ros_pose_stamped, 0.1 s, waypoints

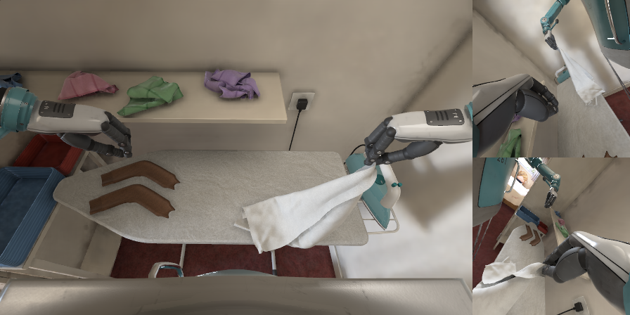R 322 -260 1258, 8 23 -97, 33 91 25, 0, tips 15 38 123, 21 49 125, 6 40 121. L 337 226 1258, 7 -23 -97, -27 93 -24, 0, tips 15 -47 122, 21 -59 125, 4 -48 125. Base. Head 0 54. Camera 90 0 1587, 58 0 -81, 0 -100 0
right_pose: {position: {x: 0.3223, y: -0.2599, z: 1.2579}, orientation: {x: 0.173, y: 0.977, z: 0.123, w: 0.018}}
right_gripper: {position: 0.0000}
right_thumb: {thumb_x: 0.0151, thumb_y: 0.0382, thumb_z: 0.1234}
right_index: {index_x: 0.0213, index_y: 0.0485, index_z: 0.1251}
right_middle: {middle_x: 0.0056, middle_y: 0.0402, middle_z: 0.1208}
left_pose: {position: {x: 0.3371, y: 0.2263, z: 1.2576}, orientation: {x: -0.137, y: 0.983, z: -0.121, w: 0.016}}
left_gripper: {position: 0.0000}
left_thumb: {thumb_x: 0.0153, thumb_y: -0.0472, thumb_z: 0.1218}
left_index: {index_x: 0.0213, index_y: -0.0588, index_z: 0.1253}
left_middle: {middle_x: 0.0039, middle_y: -0.0485, middle_z: 0.1248}
base: {forward: 0.0000, left: 0.0000, turn_left: 0.000}
head: {pan: -0.001, tilt: 0.950}

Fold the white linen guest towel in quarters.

right_pose: {position: {x: 0.3223, y: -0.2589, z: 1.2579}, orientation: {x: 0.172, y: 0.977, z: 0.128, w: 0.018}}
right_thumb: {thumb_x: 0.0191, thumb_y: 0.0646, thumb_z: 0.1107}
right_index: {index_x: 0.0184, index_y: 0.0268, index_z: 0.1135}
right_middle: {middle_x: 0.0047, middle_y: 0.0382, middle_z: 0.1191}
left_pose: {position: {x: 0.3371, y: 0.2264, z: 1.2575}, orientation: {x: -0.133, y: 0.983, z: -0.125, w: 0.015}}
left_thumb: {thumb_x: 0.0134, thumb_y: -0.0459, thumb_z: 0.1222}
left_index: {index_x: 0.0221, index_y: -0.0595, index_z: 0.1259}
left_middle: {middle_x: 0.0036, middle_y: -0.0484, middle_z: 0.1245}
base: {forward: 0.0002, left: -0.0006, turn_left: 0.000}
head: {pan: 0.008, tilt: 0.945}
